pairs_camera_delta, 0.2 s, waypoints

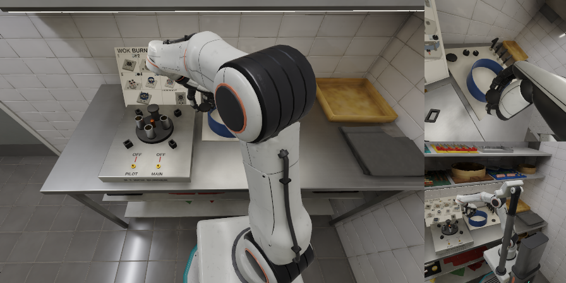R -33 -155 793, 1 60 80, 89 -37 26, 43, tips 21 33 177, 34 97 178, 8 98 178, -14 61 79, -31 60 72. Base. Camera 711, 0 -61 -80

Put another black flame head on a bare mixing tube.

position x=-61 y=+6 z=-13 rotation rx=-0.5 ry=-0.6 rz=+0.2 grip=-15 thumb thumb_x=+1 thumb_y=+16 thumb_z=-3 index index_x=-1 index_y=-8 index_z=-2 middle middle_x=+1 middle_y=-6 middle_z=-2 ring ring_x=+0 ring_y=+0 ring_z=+0 little little_x=+1 little_y=+0 little_z=+0 | base forward=+0 left=+0 turn_left=+0.0
